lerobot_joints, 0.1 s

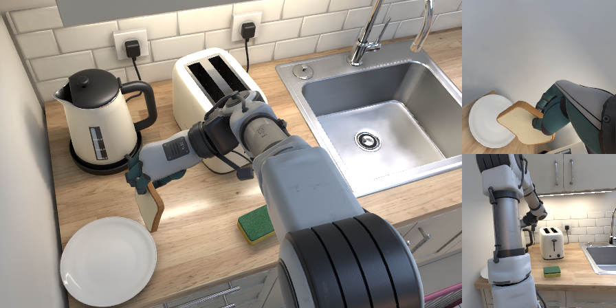R joints 63 14 -34 112 -111 -77 44, 435 -574 208, 36 -19 -91, 93 12 34, 6, tips 16 37 123, 21 57 125, 4 59 125, -12 54 122. Camera 471 -159 877, -25 -53 -81, -94 33 8
{"j1.pos": 62.6, "j2.pos": 13.5, "j3.pos": -34.0, "j4.pos": 111.9, "j5.pos": -110.5, "j6.pos": -77.3, "j7.pos": 43.9, "grip.pos": 6, "thumb_x.pos": 15.7, "thumb_y.pos": 37.1, "thumb_z.pos": 123.0, "index_x.pos": 21.3, "index_y.pos": 57.1, "index_z.pos": 124.5, "middle_x.pos": 4.5, "middle_y.pos": 58.7, "middle_z.pos": 124.9, "ring_x.pos": -12.2, "ring_y.pos": 54.0, "ring_z.pos": 122.1}

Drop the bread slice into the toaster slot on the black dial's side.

{"j1.pos": 62.1, "j2.pos": 9.1, "j3.pos": -35.2, "j4.pos": 110.6, "j5.pos": -112.4, "j6.pos": -73.4, "j7.pos": 40.9, "grip.pos": 5, "thumb_x.pos": 15.7, "thumb_y.pos": 38.0, "thumb_z.pos": 122.8, "index_x.pos": 21.2, "index_y.pos": 56.9, "index_z.pos": 124.7, "middle_x.pos": 4.4, "middle_y.pos": 58.4, "middle_z.pos": 124.9, "ring_x.pos": -12.2, "ring_y.pos": 54.3, "ring_z.pos": 122.0}
